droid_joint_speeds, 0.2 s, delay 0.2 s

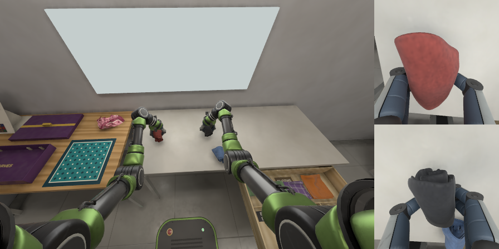R joints 3 39 59 41 -101 84, 693 -178 861, 6 1 -100, 16 -99 0, 15, tips 0 -16 144, 12 17 146, -12 17 145. L joints 2 32 71 40 -96 97, 672 171 860, 5 1 -100, 6 -100 0, 15, tips 0 15 144, 12 -16 146, -12 -17 146. Torso joints 602. Base. Head -3 49. Camera 114 -4 1606, 66 -3 -75, -5 -100 0

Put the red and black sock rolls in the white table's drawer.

[0.00, 0.01, 0.02, 0.01, -0.02, 0.02, 0.99, 0.000, 0.000, 0.000, 0.000, 0.000, 0.000, 0.000, 0.000, 0.000, 0.00, 0.01, 0.03, 0.00, -0.03, 0.02, 1.00, 0.000, 0.000, 0.000, 0.000, 0.000, 0.000, 0.000, 0.000, 0.000, 0.000, 0.000, 0.000, 0.00, 0.00, 0.00]
